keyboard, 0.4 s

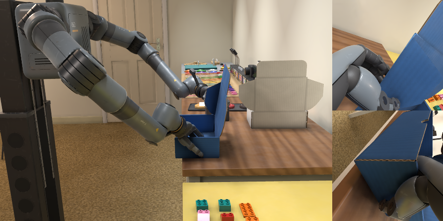R 103 446 1131, 62 78 -8, 11 2 99, 5, tips 16 34 123, 24 56 122, 6 56 123, -13 55 120. L 187 321 1323, -14 35 -93, -99 0 15, 34, tips 15 -19 124, 26 -70 125, 6 -70 125, -15 -70 121. Base. Camera 1247, -1 25 97, 100 4 0

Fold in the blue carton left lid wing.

R> x5 L> d3 f1 s8 e2 x10 thumb 1 -5 -1 index 0 4 -1 middle 0 2 -1 ring 0 5 0
